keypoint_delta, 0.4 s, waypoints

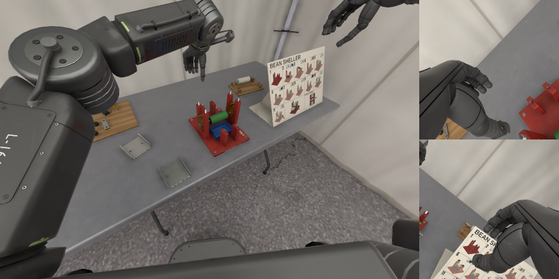R 314 109 433, -12 96 27, -41 -29 86, 35, tips 12 15 104, 18 63 105, 3 63 105, -11 64 102, -23 65 92. L -40 251 528, 0 100 0, 42 0 -91, 56, tips 13 -5 104, 17 -74 105, 4 -73 105, -10 -74 102, -23 -74 92. Base. Camera 1268, 0 77 64, 100 0 0

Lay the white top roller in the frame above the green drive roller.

R501500500502502497498499505t500500500i500500500m500500500r500501500l500500500 L501500500499500501499500501t500500500i500500500m500500500r500500500l500499500 B577441500
